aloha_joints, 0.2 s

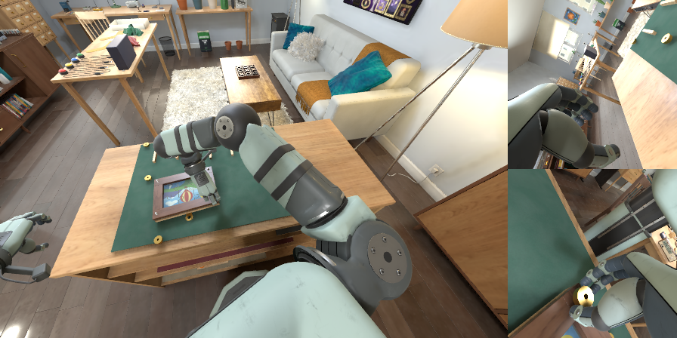R joints 111 -6 39 65 72 -74 147, 441 -83 61, 0 -1 -100, -100 3 0, 25, tips 13 20 105, 21 57 106, 4 57 106, -8 34 53. L joints 161 51 -5 125 2 24 -66, 524 328 158, 41 10 -91, -89 27 -37, 47, tips 12 -10 104, 17 -69 105, 3 -69 105, -11 -69 102. Torso joints 674. Base. Head -34 52. Camera 117 -40 600, 51 -34 -79, -56 -83 0
[2.817, 0.892, -0.082, 2.176, 0.029, 0.418, -1.157, 0.58, 0.012, -0.010, 0.104, 0.017, -0.069, 0.105, 0.003, -0.069, 0.105, -0.011, -0.069, 0.102, 1.936, -0.107, 0.677, 1.141, 1.255, -1.297, 2.559, 0.30, 0.013, 0.020, 0.105, 0.021, 0.057, 0.106, 0.004, 0.057, 0.106, -0.008, 0.034, 0.053, 0.674, 0.000, 0.000, 0.000, -0.588, 0.911]

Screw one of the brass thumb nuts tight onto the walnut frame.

[2.817, 0.892, -0.082, 2.176, 0.029, 0.418, -1.157, 0.59, 0.012, -0.009, 0.105, 0.018, -0.070, 0.105, 0.003, -0.069, 0.106, -0.011, -0.069, 0.102, 1.936, -0.107, 0.677, 1.141, 1.255, -1.298, 2.559, 0.50, 0.012, 0.013, 0.105, 0.020, 0.065, 0.106, 0.004, 0.066, 0.105, -0.008, 0.034, 0.055, 0.674, 0.000, 0.000, 0.000, -0.588, 0.911]
